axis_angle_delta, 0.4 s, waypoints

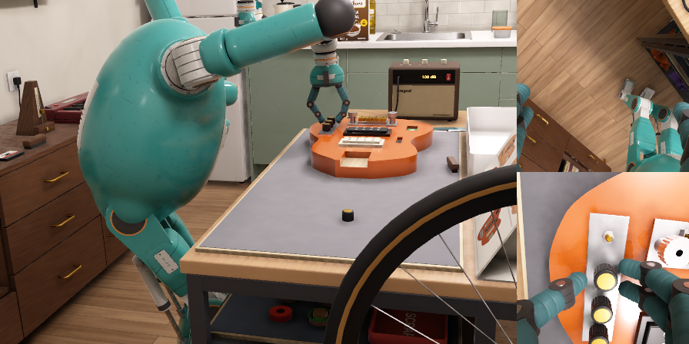R 432 -49 938, 8 3 -100, 96 -29 7, 28, tips 0 -23 146, 12 22 147, -12 22 147. L 289 452 1055, 0 0 -100, 34 -94 0, 126, tips 0 75 145, 12 -74 147, -12 -74 147. Base. Camera -38 -1761 1324, 15 95 -29, 99 -17 -4

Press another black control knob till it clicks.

right position: 0.0 0.0 0.3; rotation: -0.18 0.06 -0.98 0.3; gripper: 2.8; thumb: 0.0 0.0 0.0; index: 0.0 0.1 0.0; middle: 0.0 0.1 0.0
left position: 0.0 0.0 0.0; rotation: -0.27 -0.30 -0.91 0.1
base: 0.0 0.0 0.0
